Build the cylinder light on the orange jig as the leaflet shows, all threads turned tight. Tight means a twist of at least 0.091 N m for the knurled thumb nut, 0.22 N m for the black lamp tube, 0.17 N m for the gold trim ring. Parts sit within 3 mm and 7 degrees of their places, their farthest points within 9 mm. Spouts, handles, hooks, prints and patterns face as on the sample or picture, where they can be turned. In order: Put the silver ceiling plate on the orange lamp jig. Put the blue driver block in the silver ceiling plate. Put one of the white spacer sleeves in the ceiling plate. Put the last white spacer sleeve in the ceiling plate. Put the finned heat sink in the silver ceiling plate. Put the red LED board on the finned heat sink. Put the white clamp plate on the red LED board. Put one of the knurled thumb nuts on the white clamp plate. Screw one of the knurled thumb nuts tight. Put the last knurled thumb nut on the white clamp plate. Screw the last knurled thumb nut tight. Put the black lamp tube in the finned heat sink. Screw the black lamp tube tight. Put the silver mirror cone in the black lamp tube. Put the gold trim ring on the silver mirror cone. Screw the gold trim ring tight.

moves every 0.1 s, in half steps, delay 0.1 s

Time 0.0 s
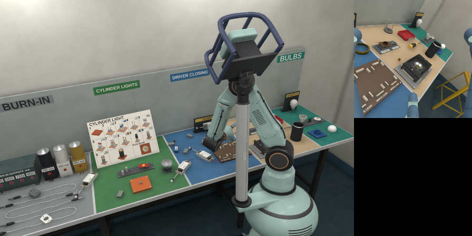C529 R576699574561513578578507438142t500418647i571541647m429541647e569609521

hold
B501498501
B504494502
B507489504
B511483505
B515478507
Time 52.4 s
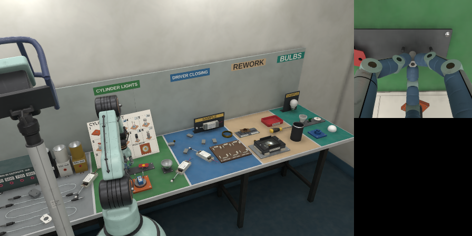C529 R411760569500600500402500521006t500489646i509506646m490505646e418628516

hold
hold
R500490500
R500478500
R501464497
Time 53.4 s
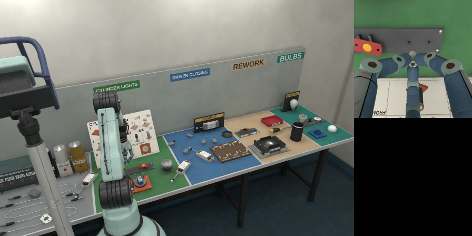C529 R416741564500600500402500521006t500489646i509505646m490506646e422616504

R556438447
R563448438498500501500
R570466435
R572482434497500499500
R562504441
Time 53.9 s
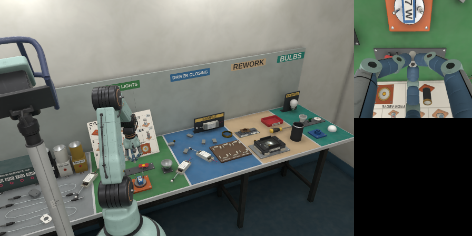C529 R433729547499600499402499521006t500489646i509505646m490506646e429604487

R550520452497500499500
R534528469
R517528485497500499500
R506518495
R502506499
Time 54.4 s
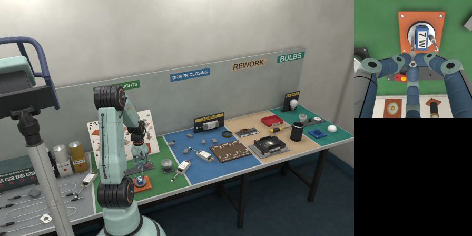C529 R441735540499600497402500520006t500489646i509505646m490506646e432604487

hold
hold
R500506500
R500510500501500502500
R498512501t500507497i491493494m509495495
R500510500
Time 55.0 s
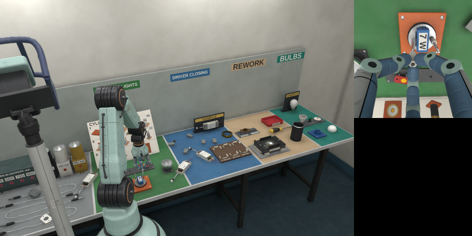C529 R441736540499600498402499521006t500489646i509505646m490506646e432605488

R500508500
R500508500
R500506500
hold
hold
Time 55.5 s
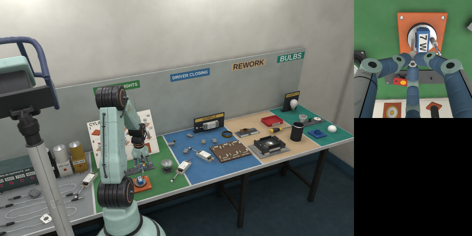C529 R441739540499600498402499520007t500488646i510505646m490505646e432606490

R500516500
R500532500
R498540501
R500542500
R500540500
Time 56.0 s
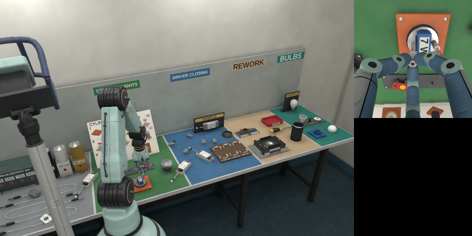C529 R441745540499600497402499521007t500488646i509505646m490505646e433610496

R500538500
R499530498
R499518498
R500508500
Rt500506497i493495496m507497497
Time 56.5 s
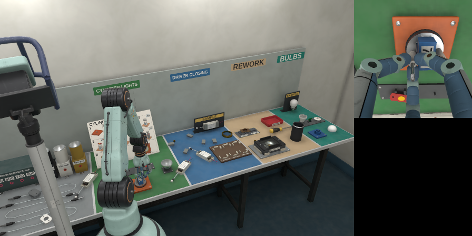C529 R441753540499600498402499520007t500488646i509505646m490505646e433613501

Rt500502499i497498499m502499499
R500500500t500499500i501501500m499501500
Rt500497500i503502500m497501500
Rt500495500i504502500m496502500
Rt500494500i506504500m495503500
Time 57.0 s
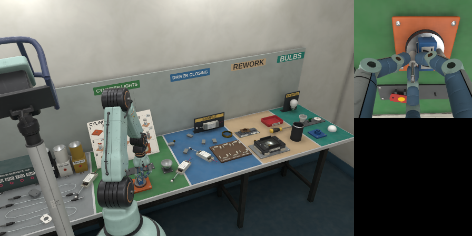C529 R441753540499600498402499521011t500486646i512506647m488507646e433613501

Ri505503500
Ri503502500
hold
hold
R500476500
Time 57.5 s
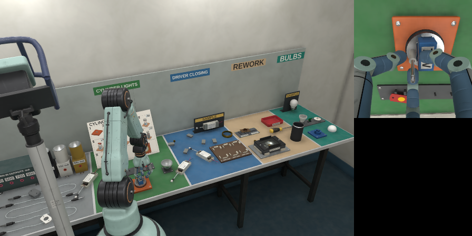C529 R441753540499600498402499521022t500481646i516509647m484509646e433613501

R497450499
R487430497
R470422498500498500500t500494500i506504500m494504500
R437438496500496500500t500482500i516510500m484510500
R407464494500492500500t500477500i520512500m480512500
